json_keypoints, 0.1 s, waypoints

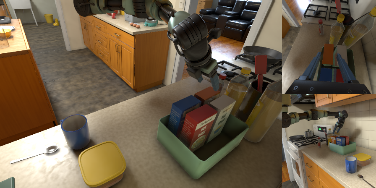R 323 533 225, -47 44 -77, 69 73 0, 53. Camera 826 386 504, -80 -13 -58, -19 98 4
{"arm": {"points": [379.5, 479.8, 316.6, 298.0, 506.1, 224.9, 348.2, 559.1, 224.6]}}

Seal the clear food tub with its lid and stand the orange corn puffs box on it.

{"arm": {"points": [369.3, 486.2, 294.1, 288.9, 512.8, 201.7, 339.1, 565.4, 201.8]}}
